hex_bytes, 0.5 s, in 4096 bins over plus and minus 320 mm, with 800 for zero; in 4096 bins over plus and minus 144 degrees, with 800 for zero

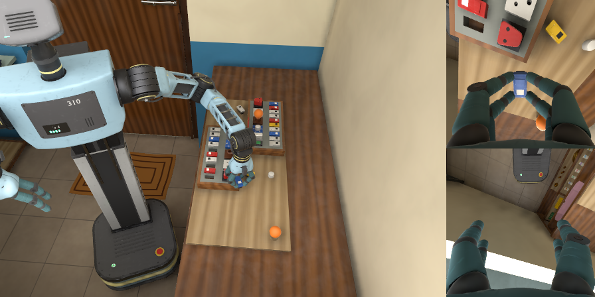R -505 705 412, 0 100 0, 95 0 30, 112, tips 19 -66 131, 19 66 131, -19 66 131, -19 -66 131. L 60 1010 709, -3 100 -4, 96 3 27, 15, tips 19 15 129, 19 -16 130, -19 -16 130, -19 15 130. Base. Camera 1132, 0 76 65, 100 0 0

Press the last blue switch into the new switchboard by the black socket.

8008008008008008000008008008008008008008008008008008008008E366F81583D825B48FF2800800800800800800800800800800800800800800800
